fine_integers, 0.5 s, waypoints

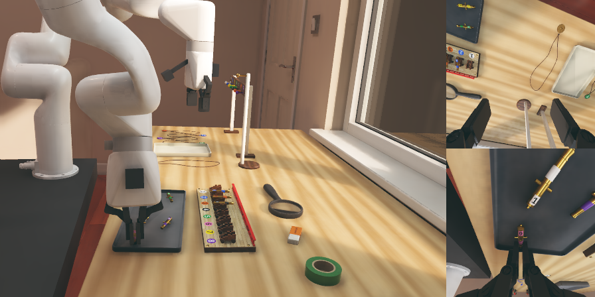R 288 -140 36, 2 -33 -94, 100 5 0, 5. L 467 275 211, 0 0 -100, -21 98 0, 89. Camera 293 -813 392, 22 94 -27, 98 -21 5
28849,-13955,3554,19865,20828,-3384,513,46699,27457,21078,3334,-31223,-3,8897

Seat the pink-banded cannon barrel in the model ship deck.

29989,-13701,7118,16340,23399,-2798,0,46694,27452,21085,3333,-31224,-9,8900
